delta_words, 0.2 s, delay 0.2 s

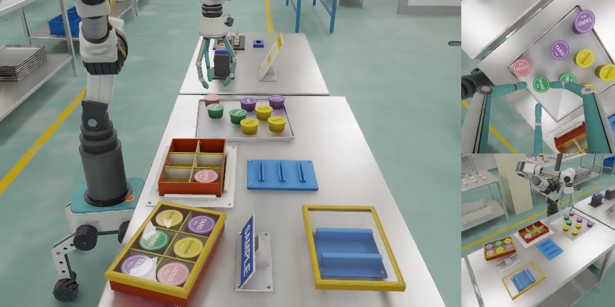R -55 483 1284, 0 100 0, 37 1 -93, 56, tips 0 -34 200, 30 17 199, -29 17 199. Base. Camera 598, 0 50 87, 100 1 0

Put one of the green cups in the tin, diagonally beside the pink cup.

R right 3 down 30 near 12 cw 12 open 1t500500500i500500500m500500500 B500500500
